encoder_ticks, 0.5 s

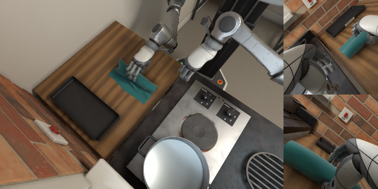R joints -9 18 -20 110 -31 -41 50, 556 -295 892, 49 -8 -87, 86 -14 49, 49, tips 13 19 134, 25 84 135, 7 84 135, -12 84 131. L joints 56 22 -82 124 20 -95 88, 471 -87 997, 0 0 -100, -95 32 0, 30, tips 15 -27 134, 25 -74 135, 6 -74 135, -11 -75 132. Torso joints 853. Base. Camera 891 -66 1620, -33 -20 -92, -52 85 0
1942,2254,1826,3297,1696,1584,2619,49,13,19,134,25,84,135,7,84,135,-12,84,131,2690,2295,1112,3454,2273,966,3050,30,15,-27,134,25,-74,135,6,-74,135,-11,-75,132,853,0,0,2048

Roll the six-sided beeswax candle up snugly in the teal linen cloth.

2071,2339,1793,3342,1983,1281,2532,27,15,24,134,25,76,135,7,76,135,-12,77,131,2690,2295,1113,3453,2274,967,3050,30,15,-26,134,25,-74,135,6,-74,135,-11,-75,132,853,0,0,2048
